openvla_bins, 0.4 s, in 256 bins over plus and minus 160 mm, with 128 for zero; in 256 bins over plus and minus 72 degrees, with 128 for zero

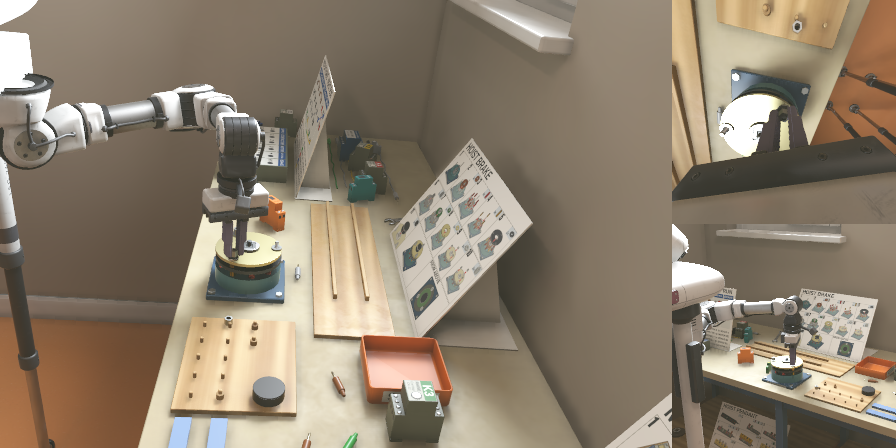R -193 47 1152, -11 89 45, -87 13 -47, 12. Base. Camera 684, 11 -89 -45

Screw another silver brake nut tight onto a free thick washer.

128 128 128 128 128 128 63 128 128 128
